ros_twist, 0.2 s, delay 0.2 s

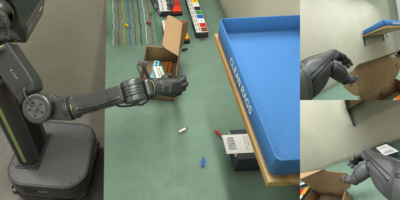R 661 -199 1060, 17 90 -41, 98 -19 -1, 30, tips 13 18 104, 18 61 105, 3 61 105, -11 61 102, -23 63 92. L 600 137 1112, 40 -63 -67, -83 6 -55, 30, tips 13 -17 105, 18 -60 105, 3 -61 105, -10 -61 102, -23 -63 92. Base. Camera 652 -1052 1835, -6 69 -72, 100 9 0

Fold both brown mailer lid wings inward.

right_twist: {linear: {x: 0.002, y: -0.001, z: -0.001}, angular: {x: 0.00, y: 0.00, z: 0.00}}
right_gripper: {position: 0.030}
right_thumb: {thumb_x: 0.000, thumb_y: 0.000, thumb_z: 0.000}
right_index: {index_x: 0.000, index_y: 0.000, index_z: 0.000}
right_middle: {middle_x: 0.000, middle_y: 0.000, middle_z: 0.000}
right_ring: {ring_x: 0.000, ring_y: 0.000, ring_z: 0.000}
right_little: {little_x: 0.000, little_y: 0.000, little_z: 0.000}
left_twist: {linear: {x: 0.149, y: 0.096, z: -0.052}, angular: {x: -0.57, y: 0.73, z: -0.08}}
left_gripper: {position: 0.031}
left_thumb: {thumb_x: 0.000, thumb_y: 0.000, thumb_z: 0.000}
left_index: {index_x: 0.000, index_y: 0.000, index_z: 0.000}
left_middle: {middle_x: 0.000, middle_y: 0.000, middle_z: 0.000}
left_ring: {ring_x: 0.000, ring_y: 0.000, ring_z: 0.000}
left_little: {little_x: 0.000, little_y: 0.000, little_z: 0.000}
cmd_vel: {linear: {x: 0.000, y: 0.000}, angular: {z: 0.00}}
